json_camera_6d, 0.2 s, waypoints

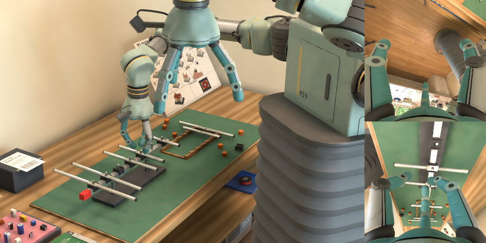R -125 64 1748, -1 91 40, -53 -35 77, 28, tips 0 -39 147, 12 7 147, -11 7 147. L 13 -51 1042, -1 92 40, -38 -37 85, 142, tips 0 82 147, 71 -41 147, -71 -41 147. Base. Camera 906, 1 -92 -40
{"right": {"position": [-0.125, 0.064, 1.748], "rotation": [-0.845, 0.206, -0.493, -0.534, -0.348, 0.771], "gripper": 0.028, "thumb": [0.000, -0.039, 0.147], "index": [0.012, 0.007, 0.147], "middle": [-0.011, 0.007, 0.147]}, "left": {"position": [0.013, -0.051, 1.042], "rotation": [-0.925, 0.147, -0.351, -0.380, -0.374, 0.846], "gripper": 0.142, "thumb": [0.000, 0.082, 0.147], "index": [0.071, -0.041, 0.147], "middle": [-0.071, -0.041, 0.147]}, "base": [0.000, 0.000, 0.000]}

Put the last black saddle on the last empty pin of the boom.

{"right": {"position": [-0.091, 0.054, 1.770], "rotation": [-0.949, 0.118, -0.291, -0.314, -0.387, 0.867], "gripper": 0.028, "thumb": [0.000, -0.039, 0.147], "index": [0.012, 0.007, 0.147], "middle": [-0.012, 0.007, 0.147]}, "left": {"position": [0.013, -0.051, 1.042], "rotation": [-0.925, 0.146, -0.352, -0.381, -0.374, 0.846], "gripper": 0.142, "thumb": [0.000, 0.082, 0.147], "index": [0.071, -0.041, 0.147], "middle": [-0.071, -0.041, 0.147]}, "base": [0.000, 0.000, 0.000]}
